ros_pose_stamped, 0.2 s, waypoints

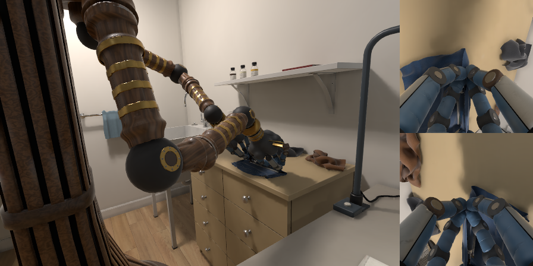R 666 -240 194, 65 -1 -76, -53 71 -46, 6, tips 0 -12 180, 13 1 180, 0 13 180, -13 0 179. L 667 -47 195, 64 -1 -76, 55 71 45, 5, tips 0 11 182, 10 -2 179, 1 -14 181, -10 1 183. Base. Camera 0 -781 494, 48 86 -18, 86 -50 -7
right_pose: {position: {x: 0.6664, y: -0.2401, z: 0.1940}, orientation: {x: -0.357, y: 0.868, z: -0.135, w: 0.318}}
right_gripper: {position: 0.0055}
right_thumb: {thumb_x: 0.0000, thumb_y: -0.0123, thumb_z: 0.1799}
right_index: {index_x: 0.0127, index_y: 0.0005, index_z: 0.1804}
right_middle: {middle_x: -0.0002, middle_y: 0.0129, middle_z: 0.1801}
right_ring: {ring_x: -0.0133, ring_y: 0.0000, ring_z: 0.1794}
left_pose: {position: {x: 0.6673, y: -0.0473, z: 0.1952}, orientation: {x: 0.362, y: 0.867, z: 0.128, w: 0.318}}
left_gripper: {position: 0.0050}
left_thumb: {thumb_x: 0.0000, thumb_y: 0.0106, thumb_z: 0.1823}
left_index: {index_x: 0.0096, index_y: -0.0021, index_z: 0.1792}
left_middle: {middle_x: 0.0012, middle_y: -0.0140, middle_z: 0.1809}
left_ring: {ring_x: -0.0101, ring_y: 0.0008, ring_z: 0.1834}
base: {forward: 0.0000, left: 0.0000, turn_left: 0.000}

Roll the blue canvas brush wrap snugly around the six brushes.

right_pose: {position: {x: 0.6592, y: -0.2406, z: 0.1900}, orientation: {x: -0.354, y: 0.862, z: -0.140, w: 0.334}}
right_gripper: {position: 0.0000}
right_thumb: {thumb_x: 0.0000, thumb_y: -0.0018, thumb_z: 0.1744}
right_index: {index_x: -0.0038, index_y: -0.0001, index_z: 0.1713}
right_middle: {middle_x: -0.0003, middle_y: -0.0019, middle_z: 0.1719}
right_ring: {ring_x: 0.0005, ring_y: -0.0002, ring_z: 0.1716}
left_pose: {position: {x: 0.6601, y: -0.0478, z: 0.1912}, orientation: {x: 0.359, y: 0.860, z: 0.135, w: 0.337}}
left_gripper: {position: 0.0000}
left_thumb: {thumb_x: 0.0000, thumb_y: -0.0048, thumb_z: 0.1737}
left_index: {index_x: -0.0043, index_y: 0.0001, index_z: 0.1713}
left_middle: {middle_x: 0.0002, middle_y: 0.0022, middle_z: 0.1717}
left_ring: {ring_x: 0.0093, ring_y: 0.0003, ring_z: 0.1734}
base: {forward: 0.0006, left: -0.0001, turn_left: 0.000}
